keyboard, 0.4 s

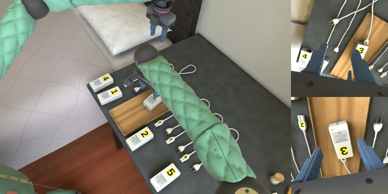R 16 730 538, 6 100 6, -71 0 70, 64. L 53 599 731, -7 100 2, 72 7 -69, 45. Camera 859, 0 82 57, 100 0 0

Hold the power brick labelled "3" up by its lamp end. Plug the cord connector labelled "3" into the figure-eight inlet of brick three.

R> r9
